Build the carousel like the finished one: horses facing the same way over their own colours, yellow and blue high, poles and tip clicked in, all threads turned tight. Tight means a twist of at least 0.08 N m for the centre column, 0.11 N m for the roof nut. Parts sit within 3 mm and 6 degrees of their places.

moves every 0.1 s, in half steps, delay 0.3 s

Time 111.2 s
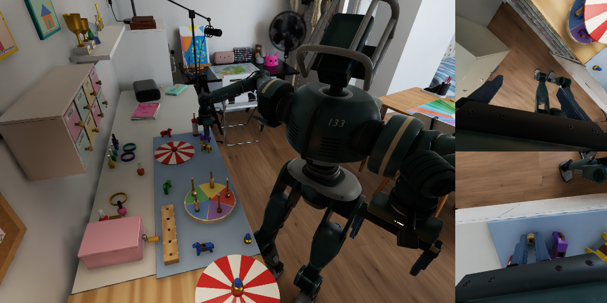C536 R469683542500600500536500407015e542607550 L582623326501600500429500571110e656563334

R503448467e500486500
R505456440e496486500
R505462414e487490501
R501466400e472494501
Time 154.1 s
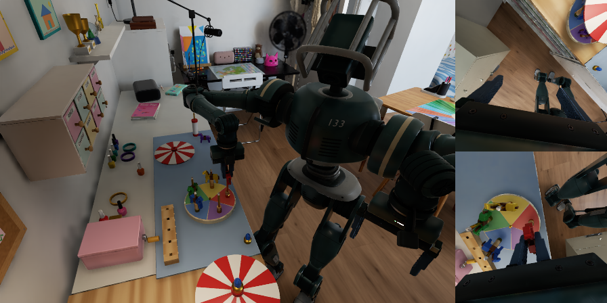C536 R499652423499600499597501525016e465603491 L582623326501600500429500571110e656563334

R500542500
R500550500
R500548500
R500542500
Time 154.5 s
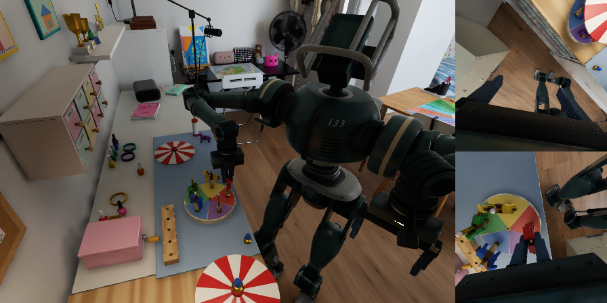C536 R499658423499600499597501525016e465606491 L582623326501600500429500571110e656563334

R500530500
R500518500
R500508500
hold
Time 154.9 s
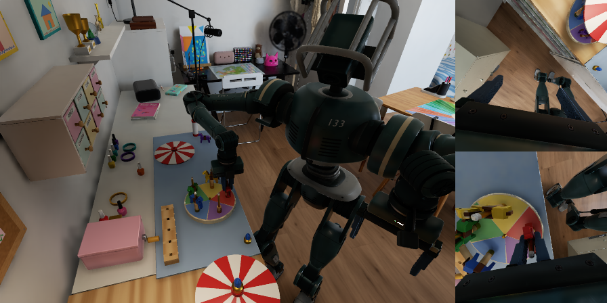C536 R499668423499600499597501524016e465610491 L582623326501600500429500571110e656563334

hold
R500502500500500500512
hold
R500502500
